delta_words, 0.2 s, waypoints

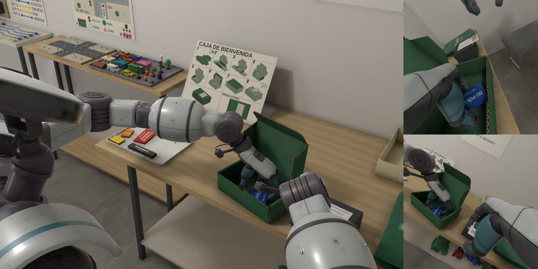R 248 732 806, 1 97 25, 53 -21 82, 49, tips 21 23 153, 29 93 155, 5 93 155. L 179 877 1048, 0 100 0, -93 0 38, 35, tips 22 -21 144, 22 -96 147, 9 -56 79. Base. Camera 898, -1 52 85, 100 1 0

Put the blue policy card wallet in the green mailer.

R right 0 close 1t500500500i500500500m500500500 L up 37 away 1 open 1t500501503i500498504m500500501 B500500500
